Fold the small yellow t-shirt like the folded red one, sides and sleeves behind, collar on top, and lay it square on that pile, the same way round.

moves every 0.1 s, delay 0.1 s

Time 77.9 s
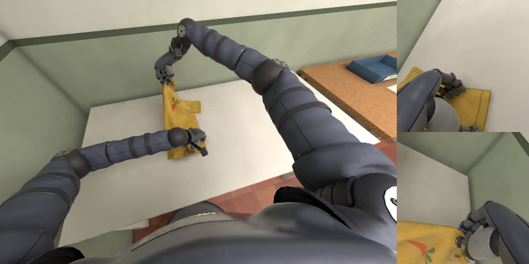C556 R467595381500600500401500511000t516545623i520560625m503558625r487554622l472556609e552556332 L502648330500600500444500417062t515491624i521415625m505414625r488414622l472412609e411595284 E487555

Lt500495500m499500500r500506500l500506500
Lt500490500i500505500m500502500
Lt500486499i500508500m500504500r500506500l500505500
Lt501488499i500506500m500504500l500502500
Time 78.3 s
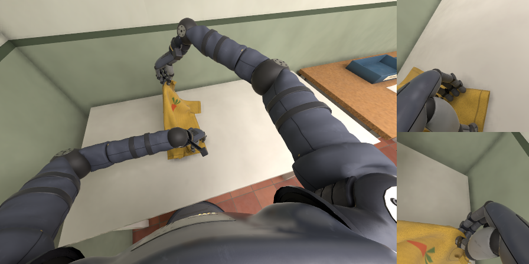C556 R467595381500600500401500511000t516545623i520560625m503558625r487554622l472556609e552556332 L502648330500600500444500417055t515487624i521418625m504415625r488419622l472418609e411595284 E487555

L500504499t501484498i500509500m500507500r500504500l500504500
Lt501492499m500507500r500505500l500505500
Lm500506500r500506500l500506500
L499504499t500500501i500504499m500505500r500506500l500506500
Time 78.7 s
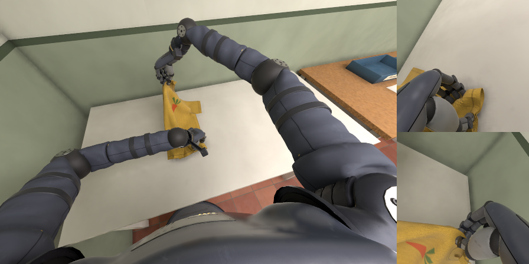C556 R467595381500600500401500511000t516545623i520560625m503558625r487554622l472556609e552556332 L502648330501600501444501417032t516472623i521426625m504422625r488424622l472423610e411595284 E487555

Lt499502501i500502500l500503500
Lt499507502i500500501m500500501r499500500l500499500
Lt499504501i500499501r499502500l500502500
Lt500498500i500502500m500501500
Lt500491498i500505499m500503500r500503500l500504500
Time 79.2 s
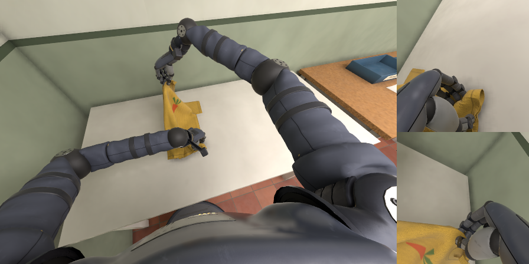C556 R467595381500600500401500511000t516545623i520560625m503558625r487554622l472556609e552557332 L502648330501600500444501417032t515474624i521428626m504425625r487429622l472427610e411595284 E487555

Lt501486496i500508498m500505499
Lt502478493i499512497m500507499r500502500
L499503499t502479492i499512497m500507499l500502500
Lt502482493i500512497m500507499r500503500l500503500
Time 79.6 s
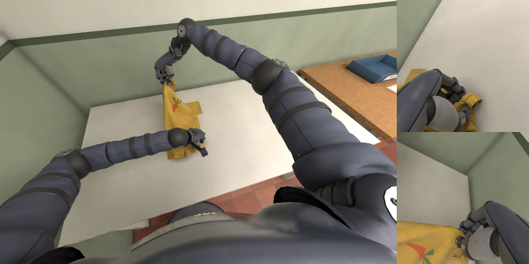C556 R467595381500600500401500511000t516545623i520560625m503558625r487554622l472556609e552556332 L502648330501600500444501417007t517456619i520438623m504431624r487432622l472430610e411596283 E487555

L499503499i500510497m500506499r500504500l500504500
Lt501491497i500510498
Lt501494498i500509498m500502500r500504500l500503500
Lt501492497m500502500l500503500
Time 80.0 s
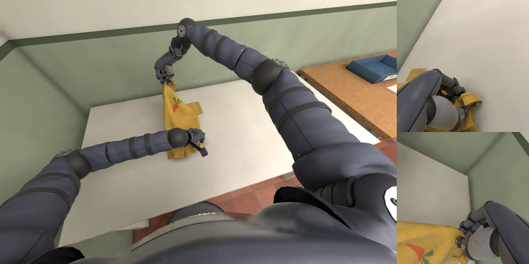C556 R467595381500600500401500511000t516545623i520560625m503558625r487554622l472556609e552556332 L502648330501600500444501417001t517453619i521438624m504437623r487436622l472434610e411596284 E487555

L500504499r500503500l501503500
Lt501485493i499513496m500504499
Lt502484492i499514495m500505499
Lt502483492i499515495r500501500l500501500
Lt502483491
Lt502482491i499516495m501504499r500502500l500502500
L499503500
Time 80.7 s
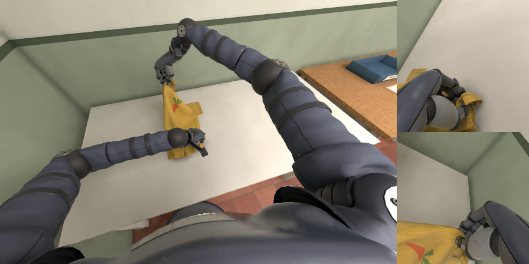C556 R467595381500600500401500511000t516545623i520560625m503558625r487554622l472556609e552557332 L502648330501600500444501417000t517453620i520438625m504439623r487440622l473438610e411596284 E487555

Lm500505499
L499504500t502481490i500518494m500505498r500501500l500501500
Lr500501500
Ll500501500
Lt502480490m500505498r500501500
Ll500501500
Li499518493
Lr500501500l500501500
Lt502480489i499519493m501505498
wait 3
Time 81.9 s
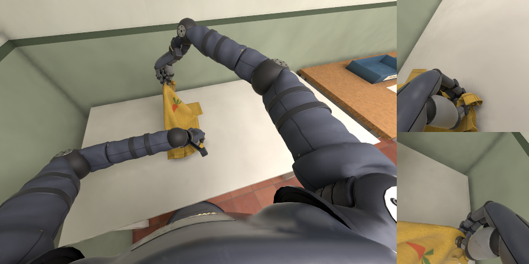C556 R467595381500600500401500511000t516545623i520560625m503558625r487554622l472556609e552557332 L502648330501600500444501417000t517453620i521438625m505441623r487443622l473441610e411596284 E487555

Lt502479489
hold
L501504499r500501499
R499501500 L502503498l500501500
R497502499 L505501495499501501500
R495502497 L510499492
R494503496 L513496490
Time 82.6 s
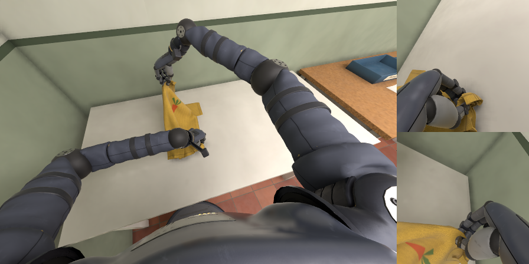C556 R466596381500600500401500511000t516545623i520560625m503558625r487554622l472556609e551557331 L504648328500600500443500418000t517452621i520438626m505441623r487444621l473442610e412596284 E487555

R493505495 L515492489500501501500m500506498
R492507494 L516491488500502501500
R491508493 L516492488
R492510493 L517494488500501500500i499520493
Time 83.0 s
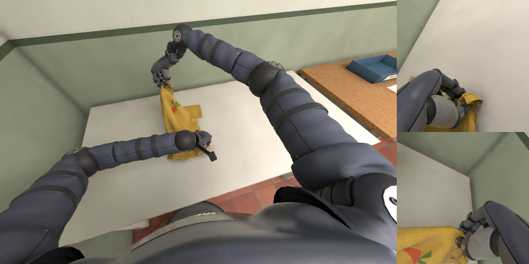C556 R463598378500600500401500511000t516545623i520560625m503558625r487554622l472556609e550558331 L510645323499600500442499419000t517452621i521438626m504442624r487444621l473442610e416596285 E487555

R492512493 L517497488500502500500
R493515493 L517499488r500501500
R494517492500499500500 L516500488500501500500t503478488i500521492l500501500
R495519492 L515501488
